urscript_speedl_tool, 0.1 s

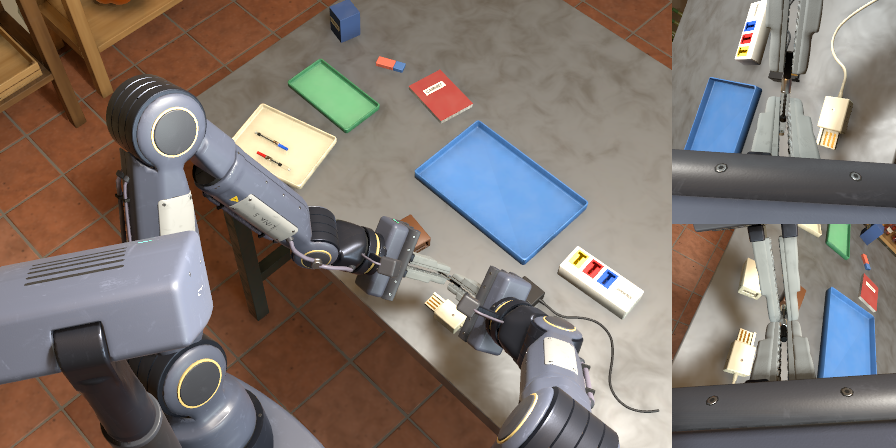R 136 1184 652, -42 54 73, 41 -61 68, 5. L 109 1204 685, 82 57 6, -39 62 -68, 7. Camera 2158, -3 84 54, 100 4 0

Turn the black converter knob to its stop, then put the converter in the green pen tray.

speedl(in_tool([0.001, 0.009, -0.005, 0.03, 0.08, -1.95]), a=5) # right
rq_move(239) # right
speedl(in_tool([0.000, 0.000, 0.000, 0.00, 0.00, 0.00]), a=5) # left
rq_move(255) # left
